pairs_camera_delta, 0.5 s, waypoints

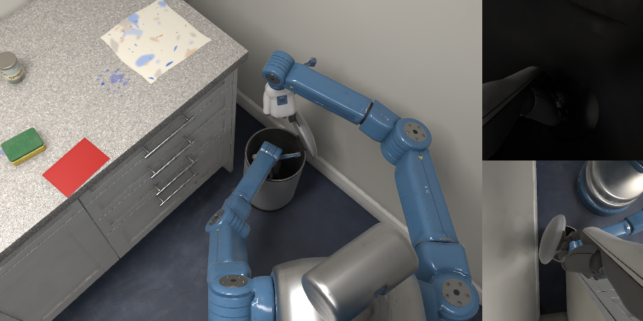R 145 -229 1748, -5 -27 96, 19 94 27, 0, tips 47 111 134, 41 156 172, 7 57 91, -14 53 83, -31 53 77. L 148 69 2182, 15 73 66, 17 64 -75, 0, tips 21 -55 176, 34 -75 178, 8 -77 178, -14 -58 85, -31 -58 77. Camera 2102, 4 -45 -89

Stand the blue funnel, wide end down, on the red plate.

R: position x=+0 y=+0 z=+0 thumb thumb_x=+0 thumb_y=+0 thumb_z=+0 index index_x=+0 index_y=+0 index_z=+0 middle middle_x=+0 middle_y=+0 middle_z=+0 ring ring_x=+0 ring_y=+0 ring_z=+0 little little_x=+0 little_y=+0 little_z=+0 | L: position x=-18 y=-57 z=-183 rotation rx=+15.5 ry=+0.7 rz=+0.2 thumb thumb_x=+1 thumb_y=-3 thumb_z=-1 index index_x=-1 index_y=+2 index_z=-1 middle middle_x=+0 middle_y=+1 middle_z=+0 ring ring_x=+0 ring_y=+0 ring_z=-1 little little_x=+1 little_y=+0 little_z=+0
